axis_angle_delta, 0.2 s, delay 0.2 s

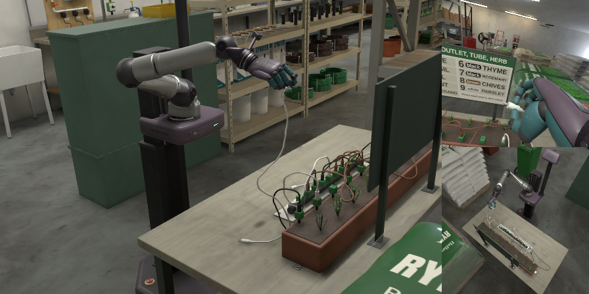R 645 -97 469, 42 40 -82, 90 -24 35, 1, tips 17 35 106, 21 56 108, 7 45 63, -10 43 55, -22 42 51. Base. Camera 1399 -1239 845, -63 68 -38, 75 66 -6

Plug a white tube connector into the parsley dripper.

position: -1.2 3.0 -5.7; rotation: -0.69 -0.32 0.65 20.0; gripper: 0.0; thumb: 0.2 0.7 -0.3; index: -0.1 -0.8 -0.5; middle: 0.0 -0.1 0.1; ring: 0.0 0.0 0.0; little: 0.0 0.0 0.0
base: 0.0 0.0 0.0
